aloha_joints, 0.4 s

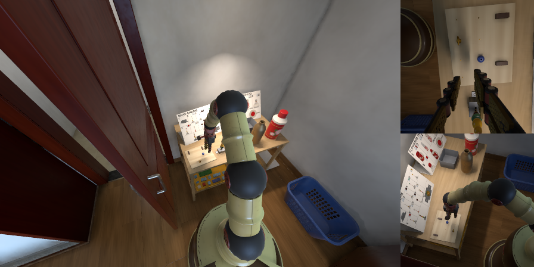R joints 17 31 22 93 0 33 77, 593 -177 132, 0 0 -100, 100 -7 0, 27. Torso joints 250. Camera 51 154 1001, 61 -29 -74, -43 -90 0
[0.304, 0.547, 0.381, 1.625, -0.004, 0.582, 1.343, 0.21, 0.250]

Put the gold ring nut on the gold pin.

[0.196, 0.565, 0.443, 1.665, 0.012, 0.461, 1.398, 0.21, 0.250]
